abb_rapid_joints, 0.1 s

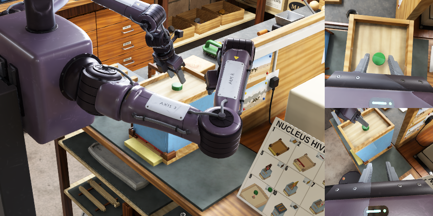R joints 73 68 -62 109 -65 11 -107, 531 -188 370, 32 56 -76, 87 -50 0, 35. L joints 105 22 -113 92 -63 -14 -19, 604 76 279, 47 2 -88, 3 -100 0, 48. Torso joints 933. Base. Camera -483 -1093 1148, 56 64 -53, 76 -65 2
T_ROB_R: MoveAbsJ [72.9,67.7,-61.9,109.0,-65.2,11.2,-107.2], vmax, fine, tool0;
T_ROB_R: g_MoveTo 34.9;
T_ROB_L: MoveAbsJ [104.5,21.8,-112.8,91.8,-63.3,-13.8,-19.2], vmax, fine, tool0;
T_ROB_L: g_MoveTo 48.3;
Set_torso [933.2];
Set_base [0.0,0.0,0.0];

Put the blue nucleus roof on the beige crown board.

T_ROB_R: MoveAbsJ [72.9,67.6,-61.9,109.0,-65.3,11.0,-107.1], vmax, fine, tool0;
T_ROB_L: MoveAbsJ [107.5,26.5,-111.8,95.5,-64.7,-12.8,-20.9], vmax, fine, tool0;
T_ROB_L: g_MoveTo 43.6;
Set_base [0.0,-0.1,0.0];
